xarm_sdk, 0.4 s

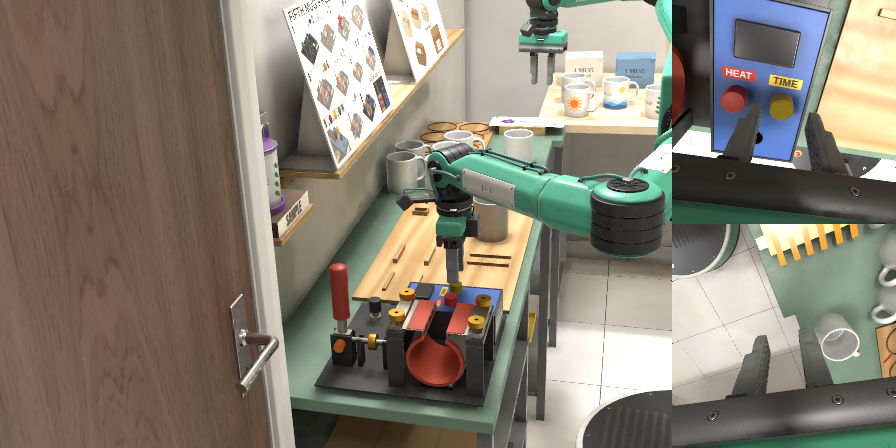R 454 -328 285, 0 -1 -100, 100 -8 0, 28. L 469 443 116, -1 0 -100, 9 -100 0, 42. Base. Camera 69 1851 849, 38 -84 -39, -92 -38 -7
right.set_servo_cartesian([453.8, -328.4, 285.2, 179.9, 0.4, 85.2])
right.set_gripper_position(214)
left.set_servo_cartesian([469.3, 442.7, 116.2, 179.9, 0.3, 5.3])
left.set_gripper_position(322)
base.move(0.0, 0.0, 0.0)

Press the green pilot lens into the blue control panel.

right.set_servo_cartesian([454.1, -328.5, 284.9, 179.9, 0.4, 85.2])
left.set_servo_cartesian([496.4, 363.1, 115.7, 179.9, 0.4, 5.3])
left.set_gripper_position(321)
base.move(0.0, 0.1, 0.0)
